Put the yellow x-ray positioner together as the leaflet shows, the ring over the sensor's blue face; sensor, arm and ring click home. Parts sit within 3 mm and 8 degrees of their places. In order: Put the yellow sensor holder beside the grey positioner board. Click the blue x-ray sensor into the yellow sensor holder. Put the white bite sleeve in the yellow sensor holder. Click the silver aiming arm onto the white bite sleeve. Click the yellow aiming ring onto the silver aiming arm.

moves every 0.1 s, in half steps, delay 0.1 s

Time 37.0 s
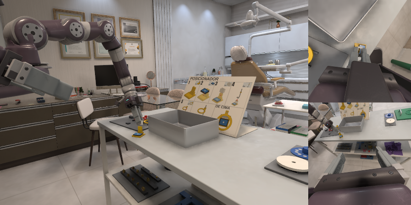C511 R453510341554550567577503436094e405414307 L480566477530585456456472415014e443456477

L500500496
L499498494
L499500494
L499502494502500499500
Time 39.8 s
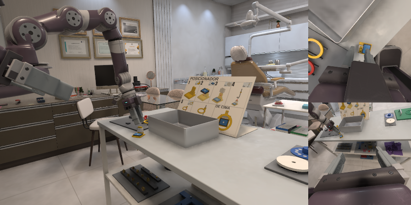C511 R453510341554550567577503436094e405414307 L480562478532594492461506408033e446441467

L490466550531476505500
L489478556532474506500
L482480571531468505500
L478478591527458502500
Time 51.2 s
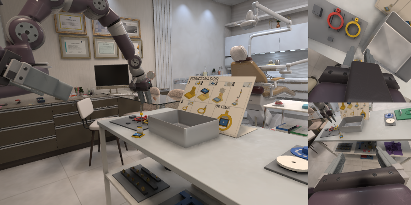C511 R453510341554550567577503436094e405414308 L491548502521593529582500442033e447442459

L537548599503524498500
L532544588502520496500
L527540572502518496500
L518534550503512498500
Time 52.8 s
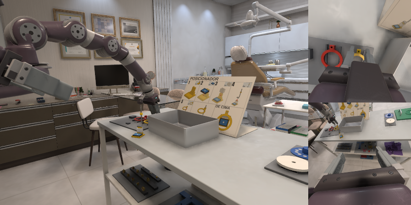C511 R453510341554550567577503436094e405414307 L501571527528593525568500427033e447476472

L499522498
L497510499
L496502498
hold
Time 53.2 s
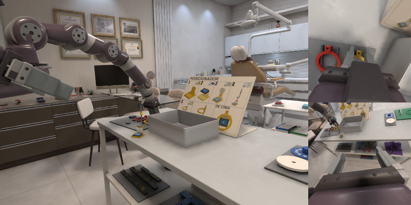C511 R453510341554550567577503436094e405414307 L501575527528592525568499427033e447480471

L499498498
L499498498500500500467
hold
hold
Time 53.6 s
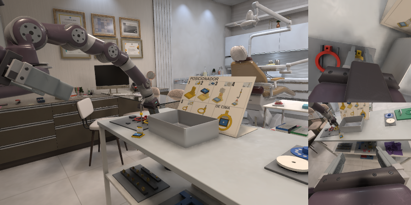C511 R453510341554550567577503436094e405414307 L501575527528593525568499427014e447480471

hold
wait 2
L497478499
L496454498
L494426490500498500500
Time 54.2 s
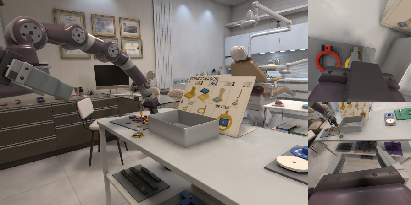C511 R453510341554551567577503436094e405414307 L501572527529592526568499427013e447475472

L490406480498496501500
L483398461499492503500
L475400443499488503500
L466412425498484501500
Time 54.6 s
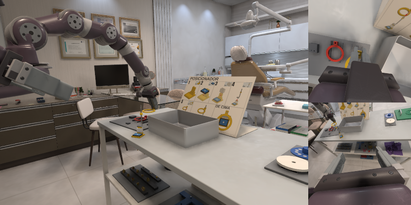C511 R453510341554550567577503436094e405414307 L499553522527592528571500430013e447450467

L464426412497480502500
L459438405498478504500
L458446399499478503500
L457452398498476501500
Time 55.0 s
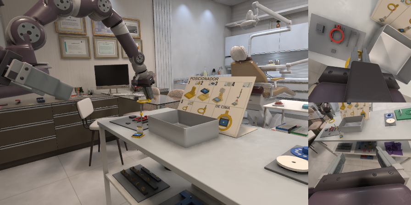C511 R453510341554550567577503436094e405414308 L491538503523592531581500441013e443430454

L457462398498476501500
L463492415499480503500
L472524438501486502500
L484536465500492500500
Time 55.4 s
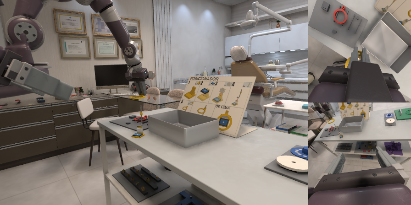C511 R452510340554550567577503436094e405414308 L485532485518592534588500453013e438425442

L492532486
L495522496
L497512499
hold
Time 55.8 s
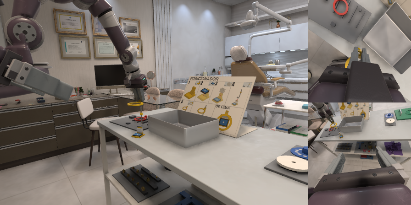C511 R453510341554551567577503436094e405414308 L483540481517592534590500456013e438430440

L499498498
hold
hold
hold
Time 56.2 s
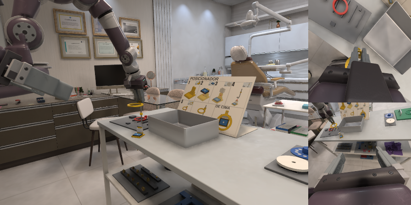C511 R453510341554550567577503436094e405414308 L483540481517592534590500456013e438431440

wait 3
L498500501497498499500
L499502503
L500506500
L499508498
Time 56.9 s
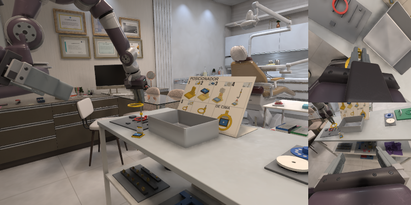C511 R453510341554550567577503436094e405414308 L483541481517593533590499457013e439431441

L499508498
L497506499
L497506499
L497506499
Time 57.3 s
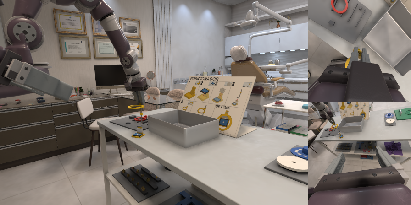C511 R453510341554550567577503436094e405414308 L483543481517593533590499457013e439433441

hold
hold
L499498498
hold
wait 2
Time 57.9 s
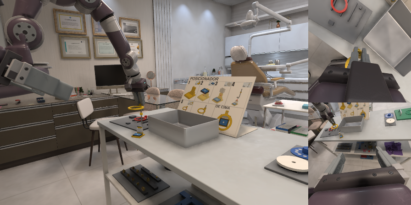C511 R453510341554550567577503436094e405414308 L483544481517593533590499457013e439433441

L497510499
L497524499
L499532498
L499534498
L498528497
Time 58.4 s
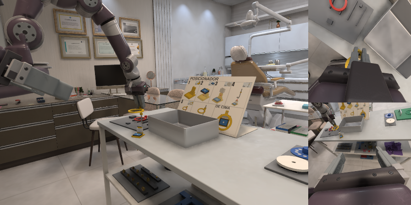C511 R453510341554550567577503436094e405414308 L483549481517593533590499457013e440438441

L496520498
L495516496
L496520498
hold
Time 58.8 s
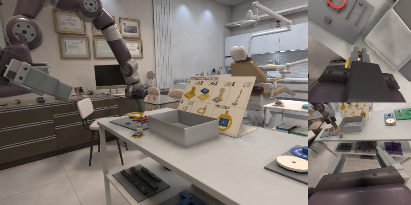C511 R452509340554550567577503436094e405414308 L483552481517593534590499457013e440441441

hold
L497512499
L497504499
L497496499
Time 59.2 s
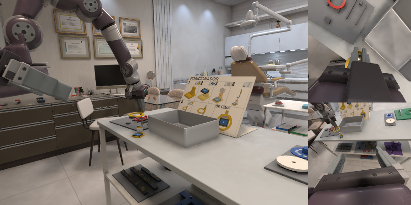C511 R452510340554550567577503436094e405414308 L483552481517593534590499457013e440441441

L497490499
L497488499
hold
hold
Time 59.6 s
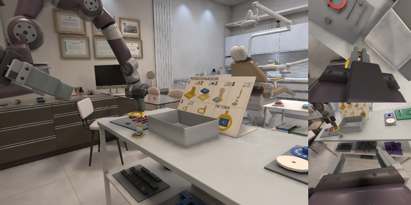C511 R453510341554550567577503436094e405414308 L483551481517593533590499457013e440440441

hold
hold
L500500500
L499504498
L497504499
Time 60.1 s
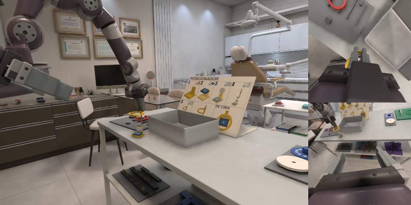C511 R453510341554550567577503436094e405414308 L483551481517593533590499457013e440440441

L497504499
hold
L499500498500500500521
hold
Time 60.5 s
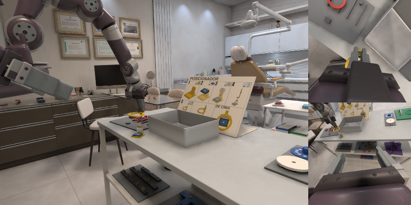C511 R452510341554550567577503436094e405414308 L483552481517593533590499457014e440441441

hold
L497498499
L497494499
L497478499
